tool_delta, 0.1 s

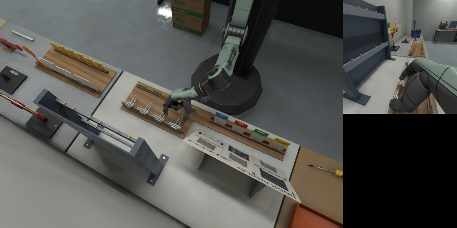R -58 866 366, -30 80 -52, -88 -1 48, 43, tips 20 14 149, 20 98 150, 8 53 90, -13 49 79. Base. Camera 997, -8 91 40, 100 8 0

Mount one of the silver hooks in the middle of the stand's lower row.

R498499501500500500500t500500500i499501500m500500500r500500500 B500500500
